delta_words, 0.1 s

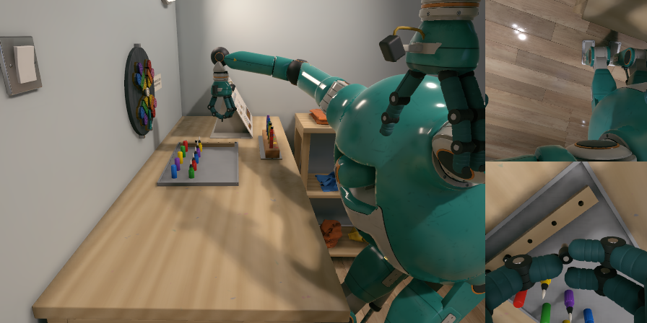R -82 318 1333, 0 100 -4, 84 -3 -54, 2, tips 0 -11 130, 12 10 132, -12 6 130. L 237 132 433, 0 100 0, -25 0 97, 126, tips 0 75 145, 12 -74 147, -12 -74 147. Base. Camera 441, 0 35 94, 100 0 0

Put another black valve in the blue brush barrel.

R right 39 up 38 away 2 ccw 2 close 2t500504498i500495497m500499499 L right 0 B500500500
